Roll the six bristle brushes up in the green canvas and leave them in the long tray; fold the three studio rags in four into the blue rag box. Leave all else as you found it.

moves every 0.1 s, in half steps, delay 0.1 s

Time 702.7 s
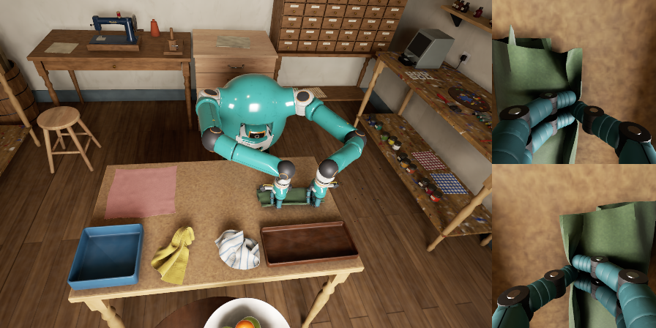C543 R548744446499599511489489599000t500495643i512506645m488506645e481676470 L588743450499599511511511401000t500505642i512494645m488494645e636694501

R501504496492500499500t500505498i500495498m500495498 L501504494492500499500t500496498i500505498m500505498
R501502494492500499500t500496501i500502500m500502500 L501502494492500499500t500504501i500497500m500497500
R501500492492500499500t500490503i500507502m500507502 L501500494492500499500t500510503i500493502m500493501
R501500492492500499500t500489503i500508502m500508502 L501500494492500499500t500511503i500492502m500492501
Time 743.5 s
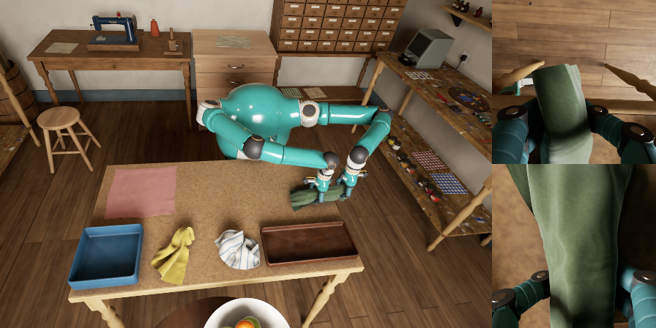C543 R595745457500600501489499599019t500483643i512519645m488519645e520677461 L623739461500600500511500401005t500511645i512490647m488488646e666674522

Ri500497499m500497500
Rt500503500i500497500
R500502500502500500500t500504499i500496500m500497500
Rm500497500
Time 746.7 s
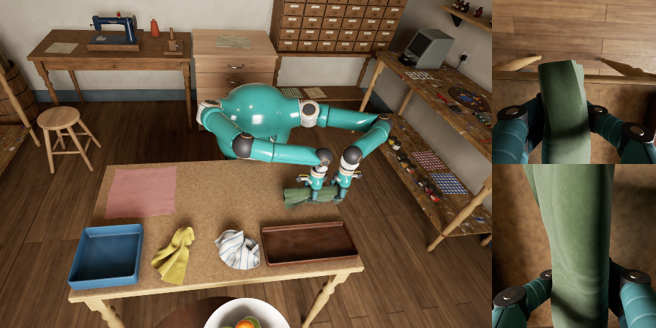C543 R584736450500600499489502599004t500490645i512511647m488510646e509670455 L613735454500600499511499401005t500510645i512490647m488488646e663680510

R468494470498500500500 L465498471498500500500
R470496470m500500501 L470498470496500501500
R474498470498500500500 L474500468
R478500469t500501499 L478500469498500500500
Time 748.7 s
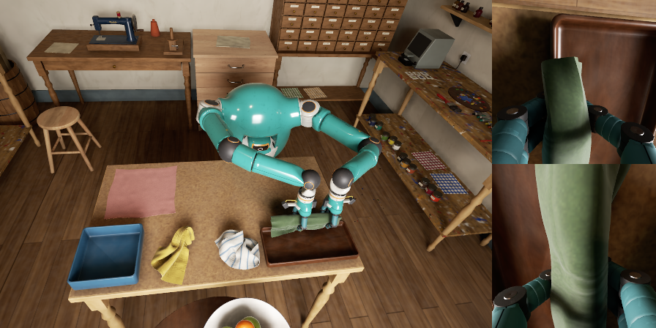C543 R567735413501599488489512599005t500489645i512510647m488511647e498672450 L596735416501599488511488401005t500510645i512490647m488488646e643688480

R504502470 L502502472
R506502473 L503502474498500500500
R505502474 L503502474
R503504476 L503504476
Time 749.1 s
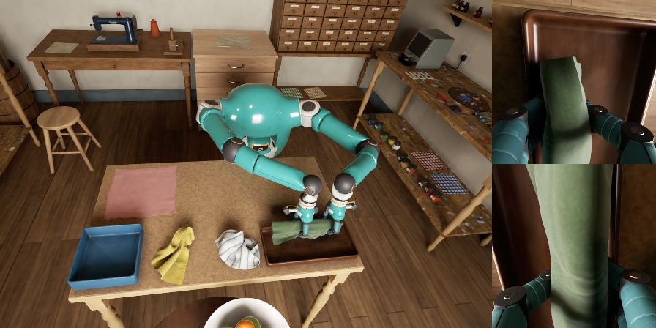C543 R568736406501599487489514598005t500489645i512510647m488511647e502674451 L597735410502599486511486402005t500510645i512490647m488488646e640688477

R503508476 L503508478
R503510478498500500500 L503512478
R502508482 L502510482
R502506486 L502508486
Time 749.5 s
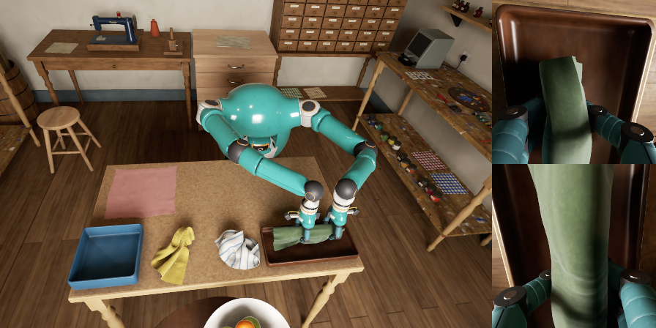C543 R568738401501599486489514598005t500489645i512510647m488511647e507676453 L597737405502599486511486402005t500510645i512490647m488488646e637689475

R501504492 L501504492
hold
L500500500
hold
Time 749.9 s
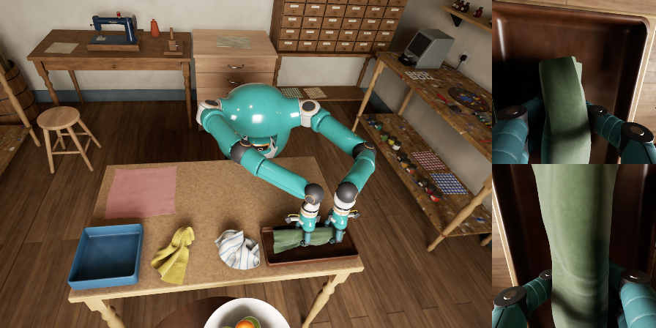C543 R568739399501599486489514598005t500489645i512510647m488511647e509678454 L597738403502599486511486402005t500510645i512490647m488488646e636690474

hold
hold
hold
hold
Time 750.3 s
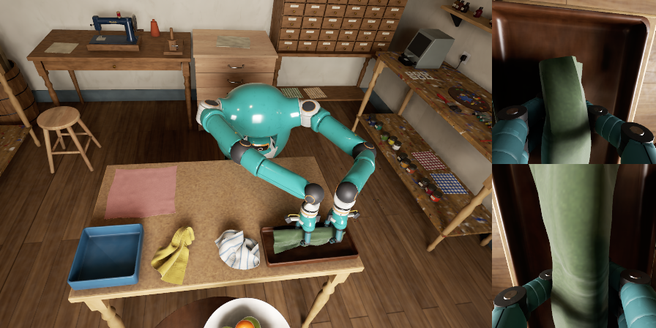C543 R568739399501599486489514598005t500489645i512510647m488511647e509678454 L597738403502599486511486402005t500510645i512490647m488488646e636690474

R502502498 L500502498
R504506499502500500500 L502506498
R504510499 L504510499502500500500
R504512499 L506512499
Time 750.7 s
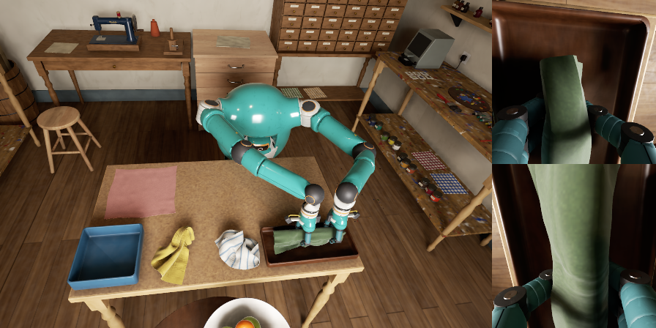C543 R569739399501599486489514598005t500489645i512510647m488511647e510678454 L597739403502599486511486402005t500510645i512490647m488488646e636690474

R504512497 L504512499
R504512497502500500500 L504512497502500500500
R506510499 L504510497
R504506499 L502506498
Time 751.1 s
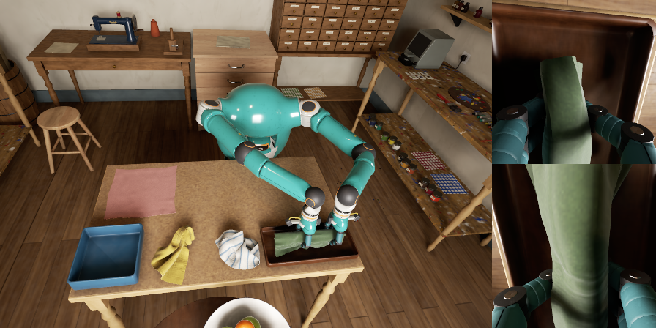C543 R570742398501599487489513599005t500489645i512510647m488511647e514681456 L599741402502599487511487401005t500510645i512490647m488488646e636691474

R502502500 L500502500
R500500500
hold
hold
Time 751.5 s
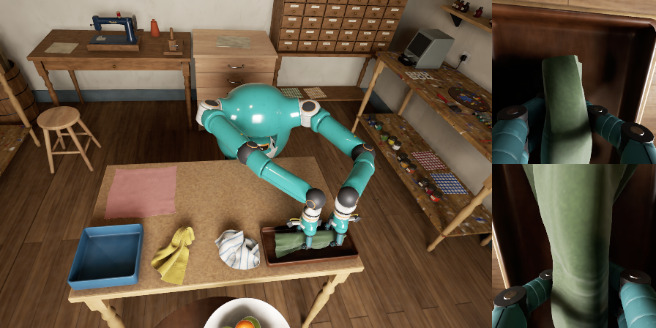C543 R570743398501599488489512599005t500489645i512510647m488511647e515682457 L599742402502599488511488401005t500510645i512490647m488488646e636691474

R500500500
Rt500499500i500501500m500501500 L500500500t500502500i500499500
R500500500502500498500t500496500i500504500m500504500 Lt500505500i500496500m500497500
L500500500502500500500
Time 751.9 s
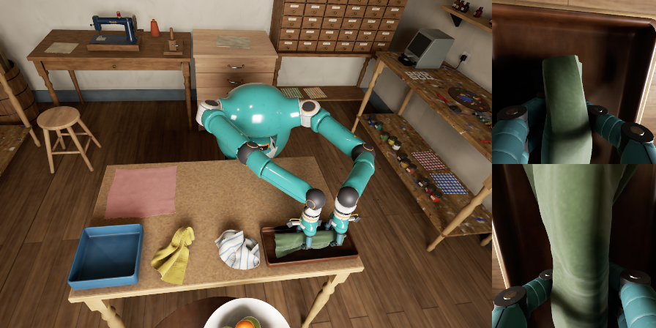C543 R570743398501599488489512599006t500488646i512511647m488511647e516682457 L599742402502599488511488401005t500511645i512489647m488488646e636691474

Rt500492500i500508500m500507500 Lt500508500i500492500m500493500
Rt500495500i500504500m500504500 Lt500504500i500496500m500496500
Rt500492500i500507500m500506500 L500500500t500506500i500493500m500494500
R500500500502500502500i500503500 Li500496500
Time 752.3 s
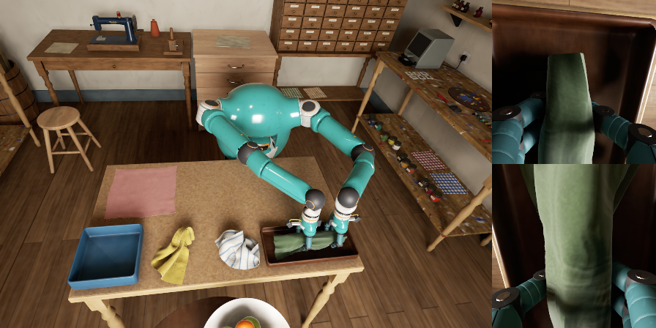C543 R570743398502599489489512599019t500482646i512517647m488517647e516682458 L599742402501599489511489401018t500518645i512484646m488483646e635691474

Rt500495500i500505500m500505500 L500500500502500500500t500505500i500494500m500495500
R502498500m500504500 Lt500504500m500496500
Rt500497500i500506500m500505500 Lt500505500i500495500m500495500
Lt500504500i500496500
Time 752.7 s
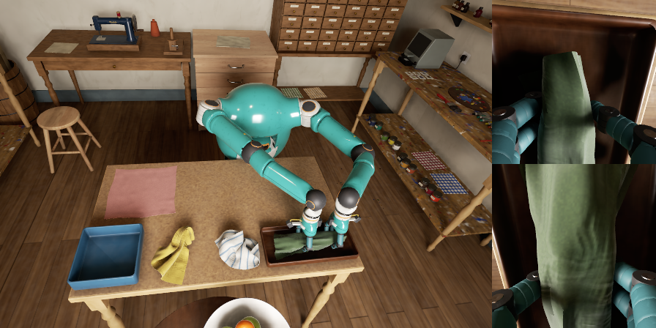C543 R570743398501599490489511599030t500475646i512523647m488523647e520683460 L599742402501599489511489401029t500523645i512478646m488478646e635691473

R500498500t500496500i500505500m500505500 Lt500505500i500495500m500495500
R500498500502500500500e514502514 L500498500502500500500i500496500
R500498502t500495500i500505500m500505500 Lt500505500i500494500m500494500
Rt500497500i500503500m500503500 L500498500m500496500
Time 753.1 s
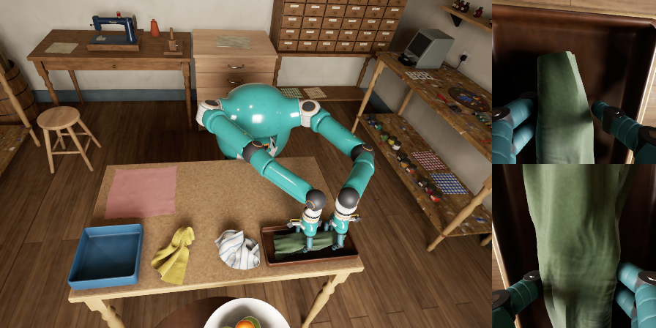C543 R570743398501600490489510599038t500472646i512527647m488527647e521684461 L599742402501599490511490401038t500528645i512474646m488473646e635691473

R500498502t500495500i500505500m500505500e491496493 Lt500505500i500494500m500494500
R498498502t500497500i500503500m500503500 L500498500t500504500i500496500m500496500
R498498500502500498500t500494500i500505500m500506500e498500500 L500498500502500500500t500506500i500495500m500495500
R498498500t500497500i500503500m500503500e513506510 Lt500504500
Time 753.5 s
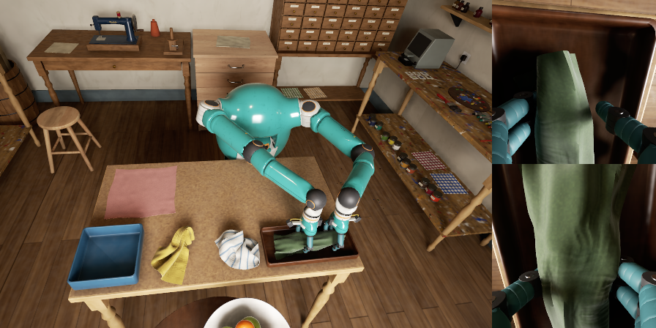C543 R570742399501600490489510599048t500467646i512532647m488532647e520683461 L599741402501600491511490401049t500534645i512467647m488467646e634691473

R500496502t500495500i500505500m500505500e507502505 L500494502t500505500i500495500m500495500
R500490502e497496496 L500490502i500496500
R500488500t500495500i500505500m500505500e500494498 L500488500t500504500i500495500m500495500
R498488500e506496503 L500490500t500504500i500496500
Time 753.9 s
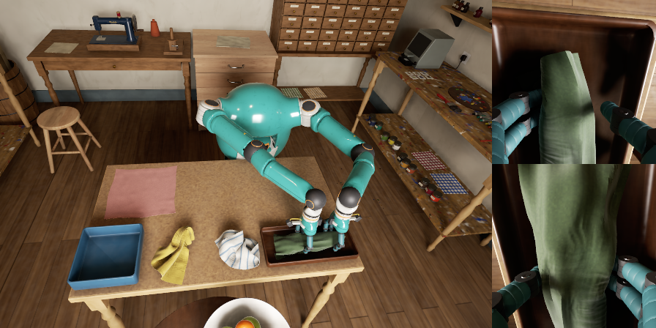C543 R570741399501600492489508599057t500463646i512536647m488536647e521683461 L599740402501600491511491401058t500538645i512463646m488463646e634690473

R500488500t500495500i500505500m500505500e506494501 L500488500t500504500i500496500m500496500
R500486500e500492498 L500486500
R500484500498500502500e489486491 L500484500
R500478500e478480487 L500480500
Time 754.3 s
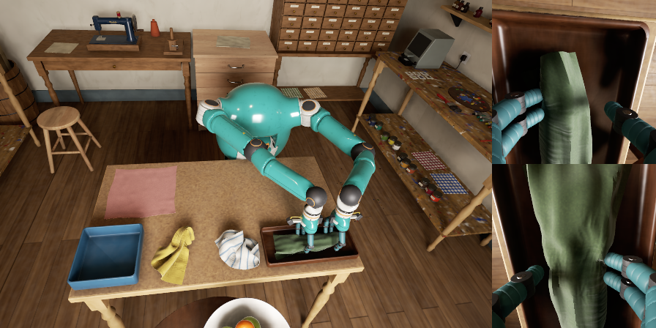C543 R570739399501600492489509599066t500458646i512541647m488541647e521682462 L599738402501600491511491401066t500542645i512459646m488459646e634689473

R496478499498500500500e470476480 L500478500498500500500
R496478501496500497500 L500478502
R496478501496500499500 L500476500
R496480501498500500500 L500480500500500500500
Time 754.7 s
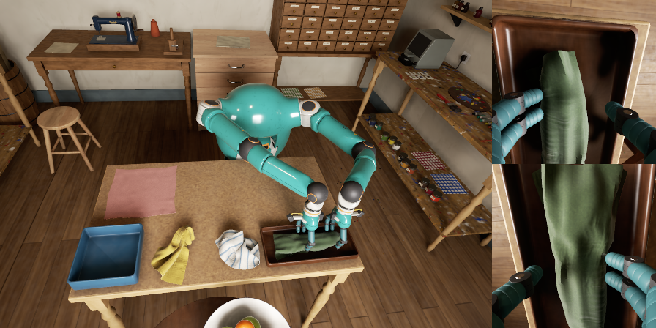C543 R570734399501599489489511599068t500457646i512542647m488542647e515677457 L599733402501600490511490401067t500543645i512459646m488459646e634687473

R498478502498500500500 L500478500
R497480504496500499500 L500480502498500500500
R498488502 L500488502
hold
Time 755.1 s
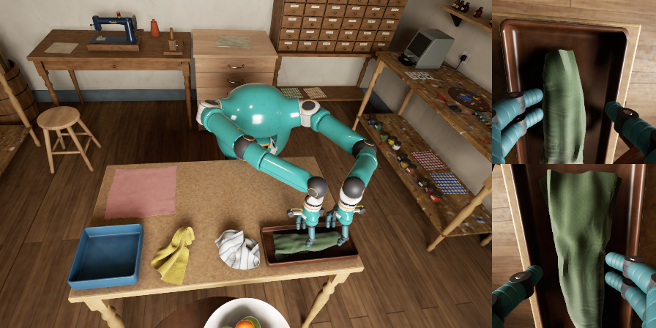C543 R569729399501599486489514598068t500457646i512542647m488542647e511673455 L599729402501599490511490401067t500543645i512459646m488459646e634685473

hold
R500500500
hold
R498498502t500501500 L500498502t500499500i500501500m500501500
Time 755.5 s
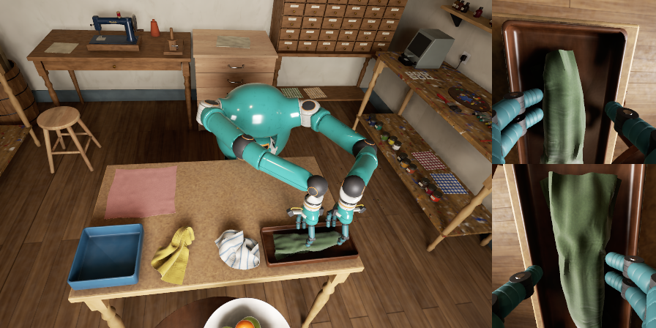C543 R569729399502599486489514598068t500457646i512542647m488542647e510672455 L599728403501599489511489401067t500543645i512459646m488459646e635685473

R487488508502500500500t500504499i500497499m500497499 L495488509502500500500
R474476517504500501500t500503500i500497500 L487478519
R463468523504500501500t500504500i500497500 L482468526502500500500t500496500i500503500m500503500
R456466528506500501500t500501500i500498500m500498500 L480466530504500501500t500497500
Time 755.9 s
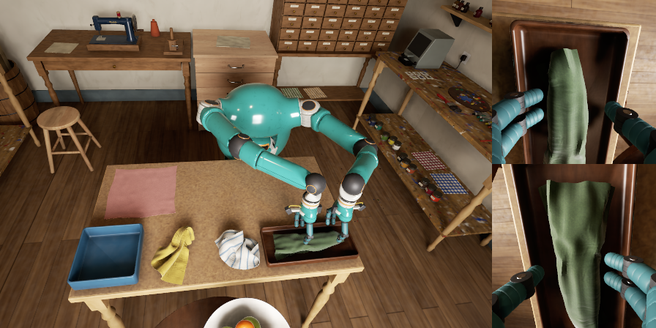C543 R566726401501599487489513599064t500459645i512540646m488540646e505670453 L598726405501600490511490401066t500542645i512459646m488459646e635684473

R453470532506500501500t500504500i500497500m500497500 L479472534t500496500i500503500m500503500
R453478532506500501500t500501500i500498500 L479480534504500501500t500498500i500502500m500502500
R451490534506500501500t500504500i500497500 L477490535504500501500t500496500i500503500m500503500
R451498536t500501500i500499500m500500501 L475498537504500501500t500499500i500502500
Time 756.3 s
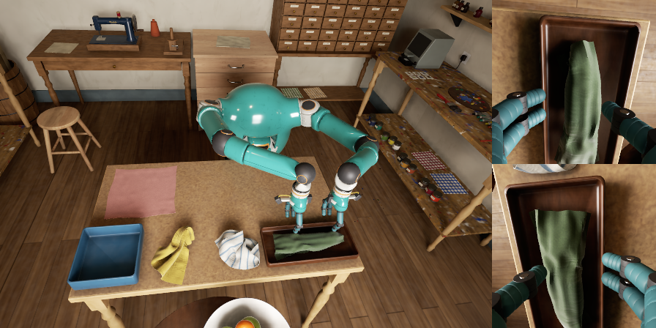C543 R557720408501600490489510599058t500462646i512538647m488538646e490663450 L594720412501600492511492401060t500538645i512462647m488462646e636681474

R449502538504500501500i500499500m500499500 L474502541t500496500i500503500m500503500e511488509
R446504539506500501500m500500501 L472502543504500501500t500499500i500502500e514478514
R442504543t500504500i500497500m500497500 L470502546t500496500i500503500m500502500
R442506545504500503500t500501500 L467506548504500501500t500499500i500501500m500500501
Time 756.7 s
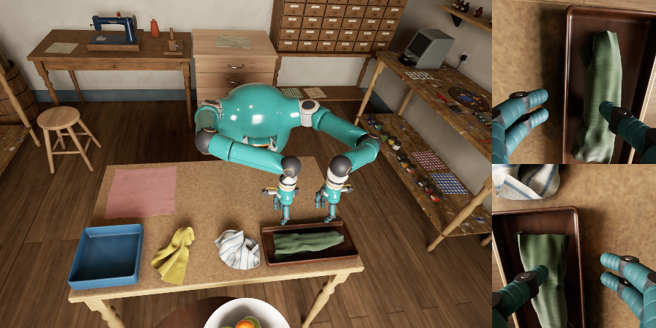C543 R544720417501600494489506599056t500464646i512536647m488537647e471660448 L587720422501600495512495401054t500535646i512465647m488465646e639679477

R442504545504500503500t500504499m500497499 L469504548i500501500m500501500
R439506546506500501500t500501500i500498500m500497500 L469506548504500503500
R439506546m500498500 L467504548i500501500m500502500
R442506545504500501500m500500501 L467504548504500501500m500501500
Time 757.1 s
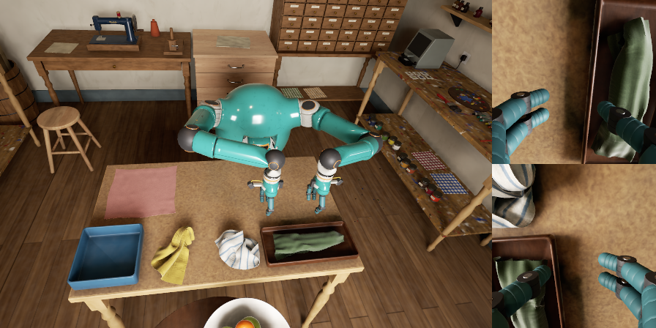C543 R533721426501600496489505599050t500467645i512534647m488534646e460659450 L582721431500600496512496401052t500534646i512466647m488465647e640679477

R444506543t500504500i500497500m500498500 L469506548t500496500i500503500m500503500
R448506542504500503500t500501500i500499500m500499500 L472506545504500501500t500498500i500503500m500503500
R450506540t500504499i500497499m500496499 L472506543t500496499
R453504538504500501500t500501500i500498500m500497500 L475506539t500499500i500503500m500503500
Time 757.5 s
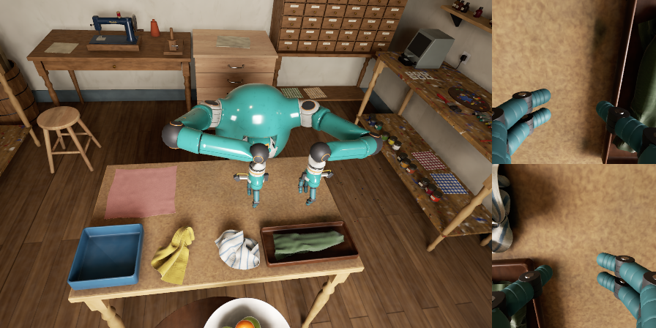C543 R521722436500600497489503599047t500468645i512532647m488533647e447659453 L575722442500600498512498401048t500532646i512468647m488468647e640680477

R459504533t500503500i500497500 L477504535502502500500t500497500
R464504528t500500501m500498500 L480504532t500499500i500502500m500502500
R471504522t500503500i500498500m500498500 L485502524502500500500t500497499i500503499m500503499
R477502519502500500500t500499500m500499500 L487502519t500501500i500501500m500501500
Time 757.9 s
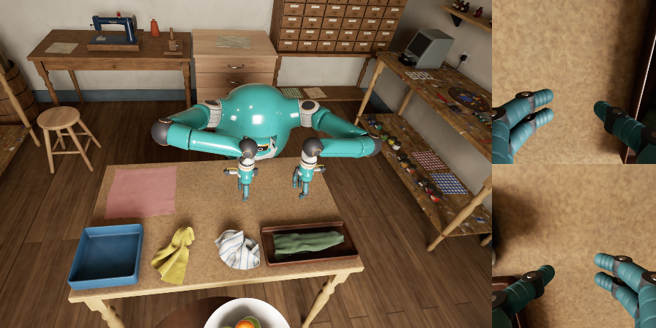C543 R512723443501600499489501599042t500471645i512529647m488530647e438659457 L570723450500600499511499401043t500530645i512470647m488470647e639680476

R487502510 L492502511502500500500t500501500
hold
R500500500 L500500500
hold
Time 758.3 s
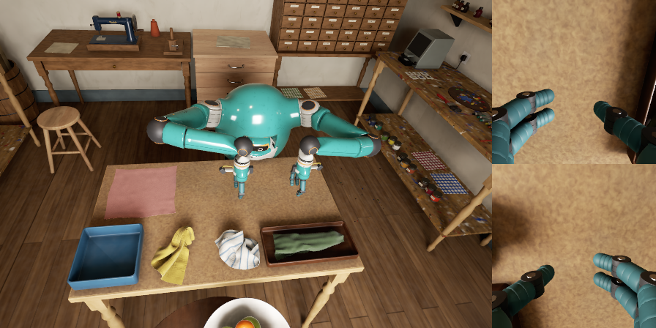C543 R509723446501600499489501599042t500470645i512529647m488529647e434659459 L568723452500600500511500401042t500530645i512471647m488471647e638680476

hold
B499499500
B499496500
B499493500
B498491500
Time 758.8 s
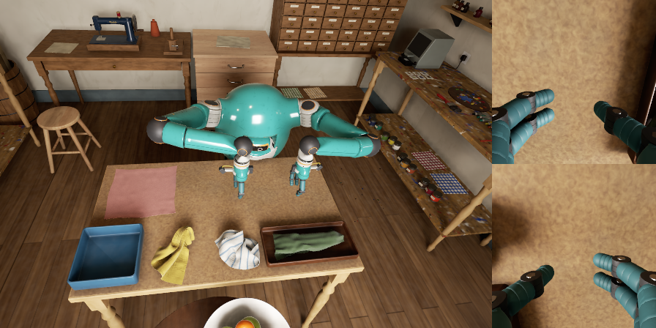C543 R507723446500600500489500599042t500470645i512529647m488529647e433659459 L567723453500600500511500401042t500530645i512471647m488471647e637680476

B497489500
B496486500
B495483500
B495481501
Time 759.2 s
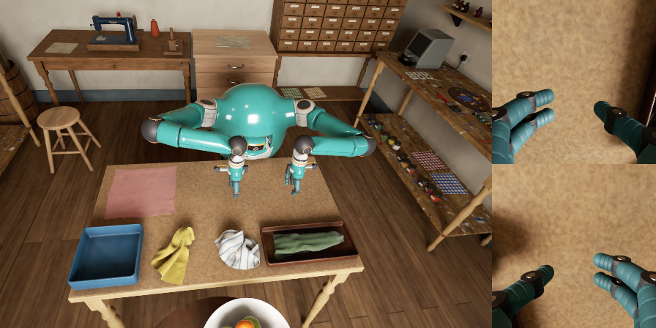C543 R503723447500600500489500599042t500470645i512529647m488529647e429659459 L562723453500600500511500401042t500530645i512471647m488471647e633680477

B495479501
B494477500
B493475500
B493472500
